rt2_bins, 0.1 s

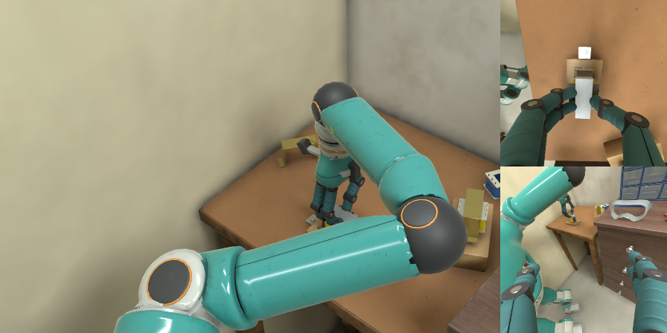R 365 -101 216, 5 89 -45, 97 -14 -18, 126, tips 0 -75 146, 12 74 147, -12 74 147. L 326 511 72, 1 0 -100, 73 68 1, 17, tips 0 17 144, 12 -17 146, -12 -17 146. Base. Camera 239 -332 945, -5 75 -66, 99 -2 -10

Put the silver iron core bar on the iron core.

0 128 128 128 128 128 128 0 128 128 128 128 128 128 128 128 128 128 128 128 128 128 128 245 128 135 130 128 121 130 128 121 130 128 128 128
